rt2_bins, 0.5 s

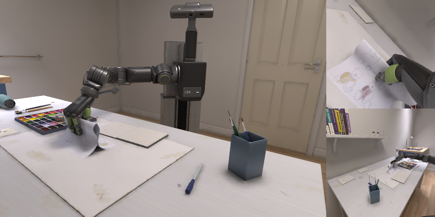R 475 -528 51, -1 2 -100, 71 -71 -2, 0, tips 16 43 113, 25 57 111, 6 57 114, -11 53 112, -28 54 98. Camera 1197 -370 317, -95 18 -25, 18 98 2

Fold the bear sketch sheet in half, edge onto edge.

0 142 117 175 119 120 126 255 128 128 128 128 128 128 128 128 128 128 128 128 128 128 128
